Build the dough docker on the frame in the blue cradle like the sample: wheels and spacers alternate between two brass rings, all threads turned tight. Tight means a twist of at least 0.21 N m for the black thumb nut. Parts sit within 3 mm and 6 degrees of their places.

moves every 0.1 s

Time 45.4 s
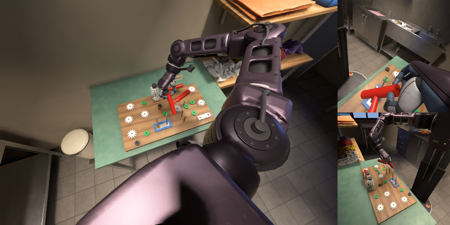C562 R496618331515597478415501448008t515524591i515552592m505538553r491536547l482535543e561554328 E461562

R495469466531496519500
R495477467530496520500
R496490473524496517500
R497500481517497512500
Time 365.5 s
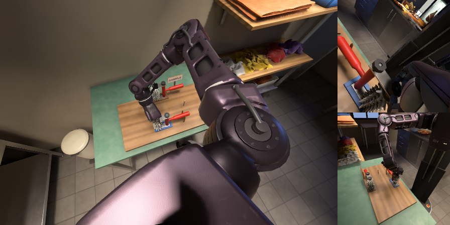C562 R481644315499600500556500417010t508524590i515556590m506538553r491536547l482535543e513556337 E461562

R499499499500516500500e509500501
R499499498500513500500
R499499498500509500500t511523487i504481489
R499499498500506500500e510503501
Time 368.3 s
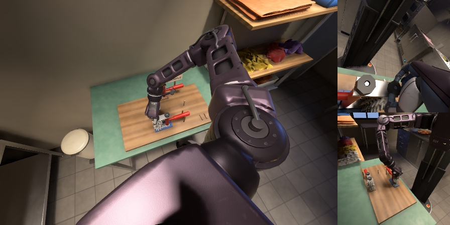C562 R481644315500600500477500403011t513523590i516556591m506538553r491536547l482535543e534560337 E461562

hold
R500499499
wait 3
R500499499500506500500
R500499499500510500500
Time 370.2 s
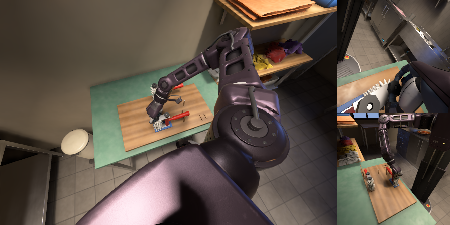C562 R480644315499600500432499427010t512523590i516556591m506538553r491536547l482535543e546560334 E461562

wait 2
Rt506513495i501489496
Rt499500500i500499500
Rt500498500i500501500
Rt501496500i500503500
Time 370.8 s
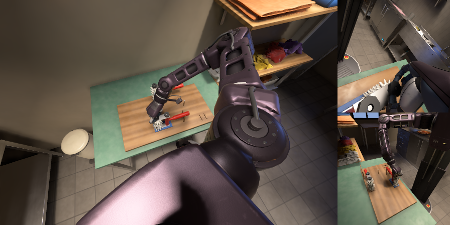C562 R480644315500600500431500427012t509522591i516557591m506538553r491536547l482535543e546560334 E461562

Rt503494499i499505499m500499502r500500501l500500501
Rt503494500i498505500m500500505r501497503l501498503
Rt503496499i498503500m500500505r500498505l500499503
Rt502499500m500500505r500499503l501498503
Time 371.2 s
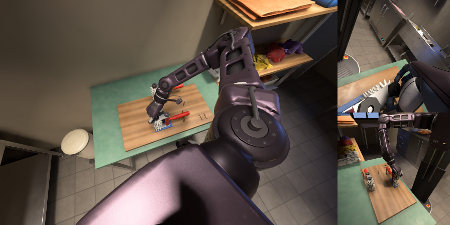C562 R480644315500600500431500428021t512516590i515562591m506537556r492534549l482534545e547560334 E461562

R499499499t501501500m500500504r500500502l500499504
Rm500499504r500500502
hold
Rr500500502l501500501
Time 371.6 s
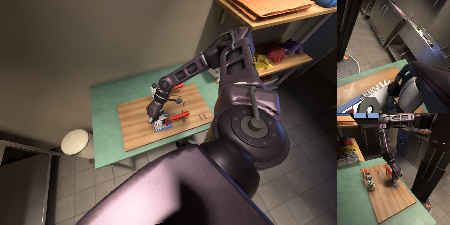C562 R480644315500600500431500428020t513516590i514563591m506536562r492534553l482533549e547559334 E461562

R500498499500496500500r500500502l501500501
R500495498500490500500
R500493498500477500500
R499492499501461500500r500500501e476500506
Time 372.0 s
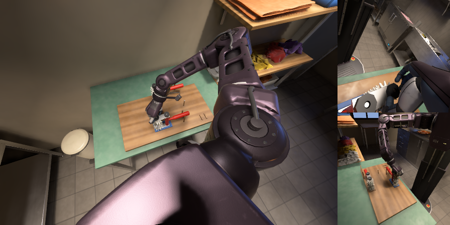C562 R481642315500600500447500415020t514517590i514563591m506536562r492533555l482532550e545560334 E461562

R499493499501449500500e463500508
R498496499500444500500e457501507
R499498498500443499500e455503505
R500500498500443499500e454500503
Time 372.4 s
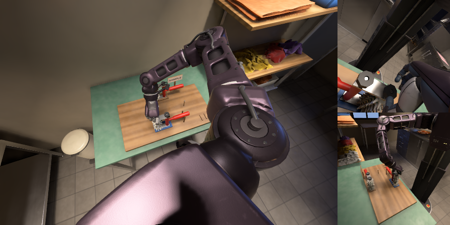C562 R481641315499600500519500402020t514517590i514563591m506536562r492533556l482533550e530560337 E461562

R500501498501443499500e451493501
R500502499501444500500e448487498
R500504499501444500500e449485495
R501507499501443500500e455487493
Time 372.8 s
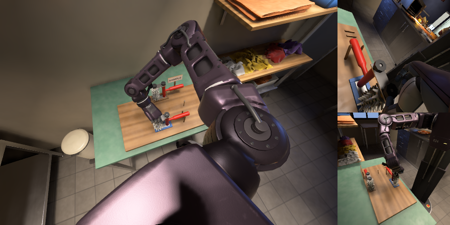C562 R481642315499600500581501441020t514517590i514563591m506536562r492533556l482533550e511557337 E461562

R501506499501454499500e465490493
R500503500501475499500e480495495
R500500499
hold
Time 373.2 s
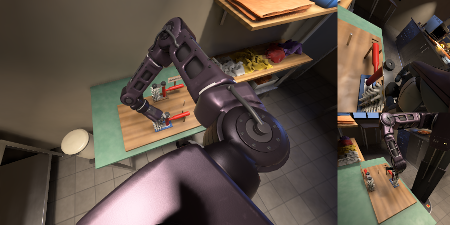C562 R481644315500600500595500470020t514517590i514563591m506536562r492533556l482533550e502554335 E461562

hold
R500500499500500500500
hold
R499500499500502500500t501511500i501489501
R499500499500505500500t500506499i500495499m500500499r500500499
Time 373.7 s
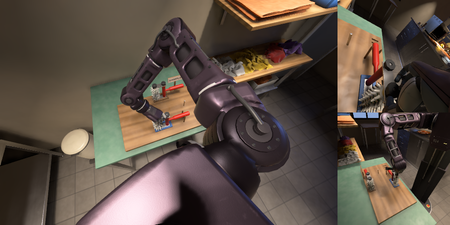C562 R481644315500600500595500470019t514517590i514562591m506536562r492533556l482533550e502555335 E461562

R499501499500505500500t501513496i502488495m500500498r500500498l500500498
Rt503520491i504484490m500500497r500500497
Rt503522490i504482489m500500497l501500498
Rt503523489i502479488m500500497r500500498l501500498
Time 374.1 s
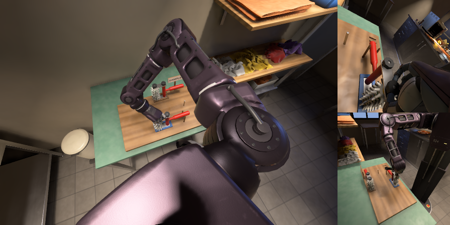C562 R481644315500600500594500465011t514523590i518557591m506536559r492533553l482533548e503555335 E461562

Rt503523488i500478487m500500497r500500498
Rt506524488r500500498l500500498
Rt506524487m500500497r500500498l500500498
hold
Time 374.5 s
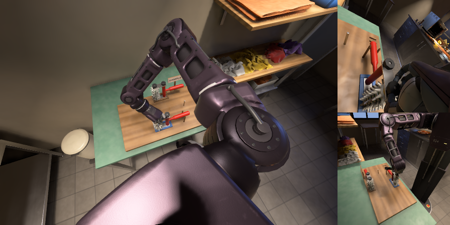C562 R481644315499600500594501465011t513523591i516557592m506536556r492533551l482533546e503555335 E461562

Rm500500498r500501498l500501498
R501501499500501500500
R501501499500504500500m500501499r500501498
R501501499500508499500
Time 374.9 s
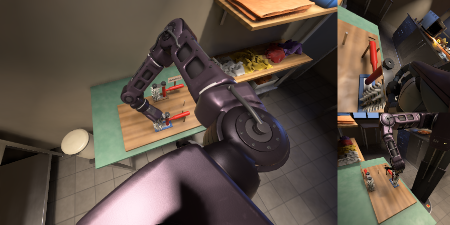C562 R481644315499600500593501463011t513523591i517557592m506537554r492534548l482534544e503555335 E461562

R500501499500512499500
R500501499500515500500
R500501498500517500500
R500501498500517500500
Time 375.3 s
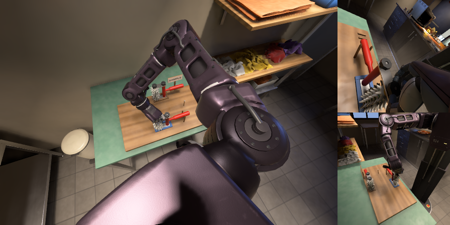C562 R481644315500600500584500445011t509523590i517557592m506537554r492534548l482534544e506556336 E461562

R500501498500517500500t509523486i502478486m500501499r499501499l500501499e508500502
R499501498500516500500
R499501498500513500500
R498500499500509501500
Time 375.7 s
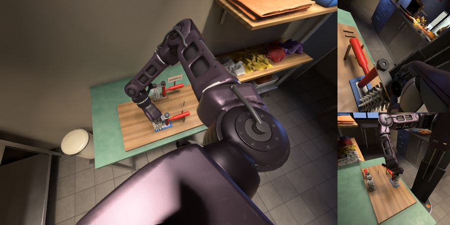C562 R481644315501600500573499432011t508524590i516557591m506538553r491535547l482535543e508556336 E461562

R498500499500507501500t512523487i503479487r500501500
R498500499500507501500
R498500499501507501500
R497500499501507501500
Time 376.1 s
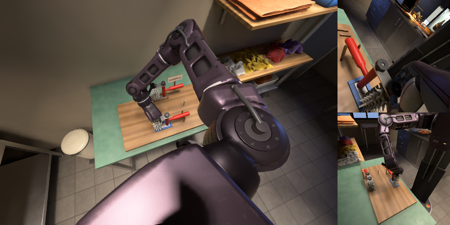C562 R481644315501600500568500427011t508524590i515557591m506538553r491536547l482535543e510556337 E461562

R497500498500507501500
R497500498500507501500t513524486i504479488
R498500499500507501500
R498500499500507501500
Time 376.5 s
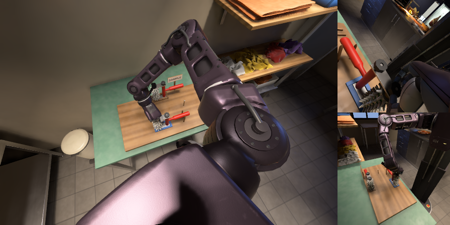C562 R481644315500600500563500422011t509523590i515557591m506538553r491536547l482535543e512556337 E461562

R498500499500507501500
R498500498500507501500
R498500499501507500500
R498500499501507500500
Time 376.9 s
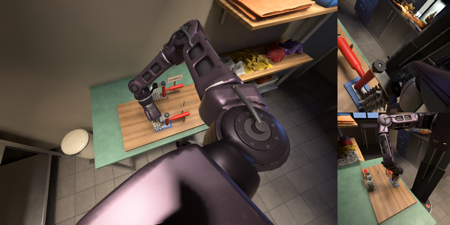C562 R481644315501600500557499418011t509523590i515557591m506538553r491536547l482535543e513557337 E461562

R498500499500507501500
R498500499500507501500
R498500499500507501500
R498500499501508501500
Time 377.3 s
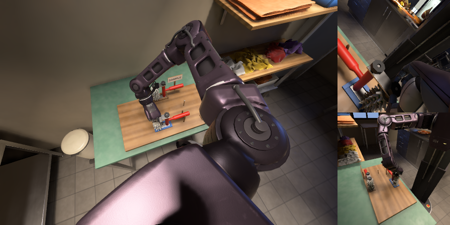C562 R481644315500600499552499414011t510523590i515557591m506538553r491536547l482535543e515557337 E461562

R498500499501511501500
R498500499500515501500
R498500499500517500500t511523487i504480489
R499500499500517500500
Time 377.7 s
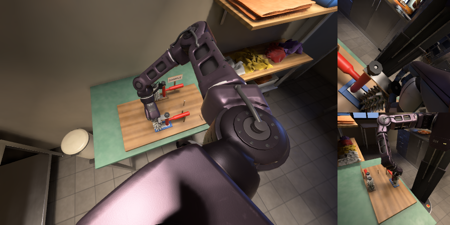C562 R480644315500600500536500407011t511524590i516557591m506538553r491536547l482535543e518558337 E461562

R499499498500517500500
R499500498500517500500
R499500499500514500500i502479488
R499500499500510500500
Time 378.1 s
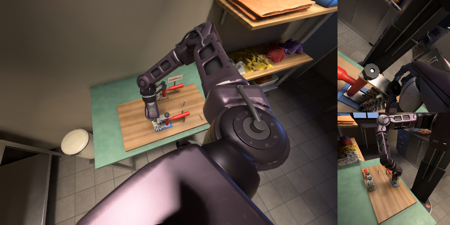C562 R480644315500600500519500402011t511524590i517557591m506538553r491536547l482535543e523558337 E461562

R499500499500507500500
R499500498500507500500
R499500498501507500500
R499500499501507500500
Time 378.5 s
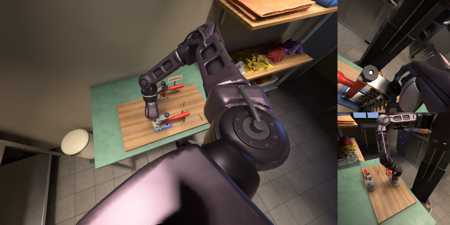C562 R480644315500600500512500401011t511524590i517557591m506538553r491536547l482535543e524558337 E461562

R499500499500510500500
R499500499500514500500e518507498
R499500499500517500500
R500500499500518500500
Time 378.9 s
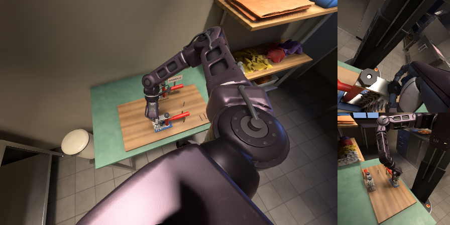C562 R480645315500600500496500400011t511524590i517557591m506538553r491536547l482535543e529561337 E461562

R500499498500496500500e495497501
R499499498e491499501
Re493498501
hold
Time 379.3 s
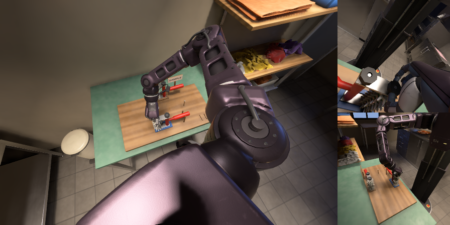C562 R480644315500600500503500400011t513524590i516557591m506538553r491536547l482535543e528560337 E461562

hold
hold
hold
R500500499500508500500
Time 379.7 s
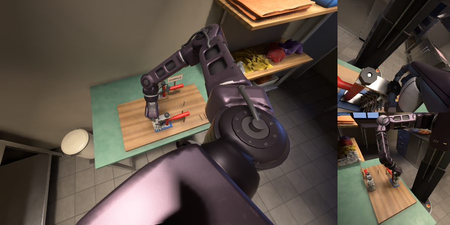C562 R480644315500600500502500400011t513524590i516557591m506538553r491536547l482535543e528559337 E461562

R500500500500514500500
R500500500501513500500
hold
hold
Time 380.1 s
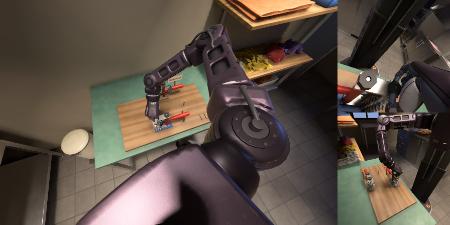C562 R480644316500600500491500400011t511524590i517557591m506538553r491536547l482535543e531560337 E461562

R499500499500502500500
hold
Rt506512495i500488495
Rt499500500i500499500
Rt500498500i500502500
Rt501496500i500504500
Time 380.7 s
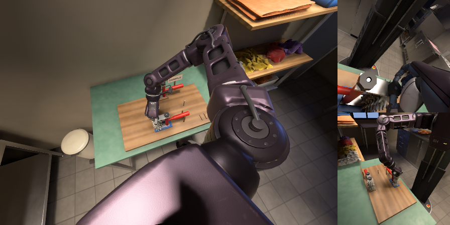C562 R480644316500600500490500401013t509523590i517558591m506538553r491536547l482535543e531560337 E461562

R499500498t502491500i499510500m500499502r500500501l500500501
Rt502486502i497514502m500500505r500499504l500499504
Rt503486501i497509501m500500505r500499503
Rt502493501m500500505r500499505
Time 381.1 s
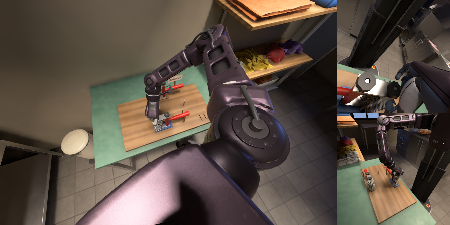C562 R480644315500600500489500401030t511511591i515570593m506538556r491535550l482534545e531560337 E461562

Rt501499500i499500500m500499504r500499504l501499503
Rm500499504r500499504
Rr500500502
Rl500500501
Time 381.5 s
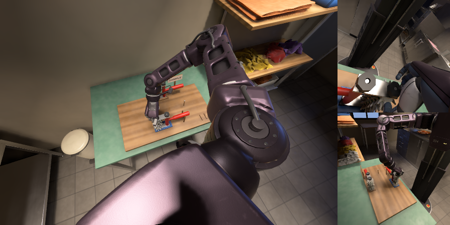C562 R480644315500600500489500401033t513508592i513571593m506537562r492534555l482533549e531560337 E461562

Rr500500501l500500501
Rl500500501
R500499499
R500498499
R500495499
R499491499i499500500
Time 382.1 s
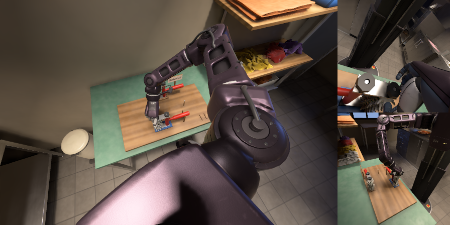C562 R480643315500600500489500401033t513508592i513571593m506537562r492534556l482533550e532559337 E461562

R499483499
R500473499
R502462494
R505453485e519475499
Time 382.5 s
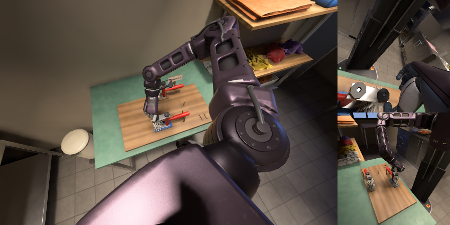C562 R481631314500600501489501401033t513508592i512571593m506537562r492534556l482533550e535554337 E461562

R506454480e518475497
R506464481e513480497
R503477487
R501490494
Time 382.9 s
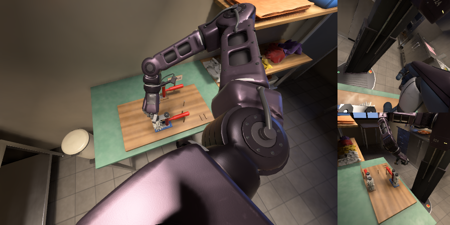C562 R483619309500600501489501401033t513508592i512571593m506537562r492534556l482533550e541547336 E461562

hold
hold
hold
hold
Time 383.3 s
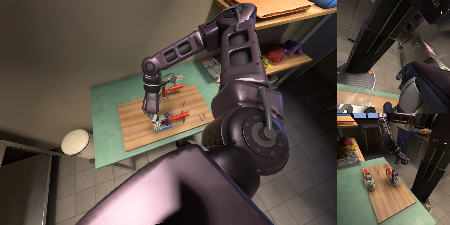C562 R483619308500600500489500401033t513508592i512571593m506537562r492534556l482533550e541547336 E461562

R499500498
hold
hold
hold
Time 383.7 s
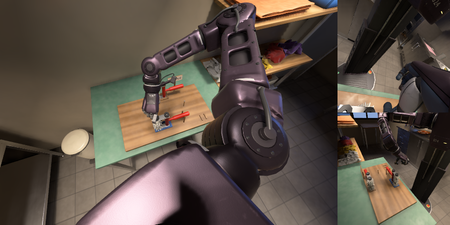C562 R483619308500600500489500401033t513508592i512571593m506537562r492534556l482533550e541547336 E461562

hold
hold
hold
hold
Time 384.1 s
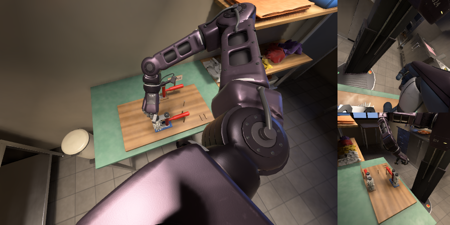C562 R483619308500600500489500401033t513508592i512571593m506537562r492534556l482533550e541547336 E461562

done
